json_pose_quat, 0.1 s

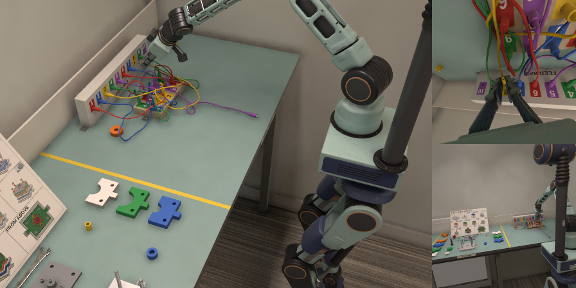R 773 -103 1010, 61 -20 -76, -1 96 -26, 10. Base. Camera 27 1138 1928, 27 -69 -68, -93 -36 0
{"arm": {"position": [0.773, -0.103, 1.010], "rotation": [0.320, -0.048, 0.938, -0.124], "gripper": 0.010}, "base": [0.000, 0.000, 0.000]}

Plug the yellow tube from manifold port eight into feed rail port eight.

{"arm": {"position": [0.781, -0.102, 1.007], "rotation": [0.322, -0.049, 0.937, -0.125], "gripper": 0.000}}
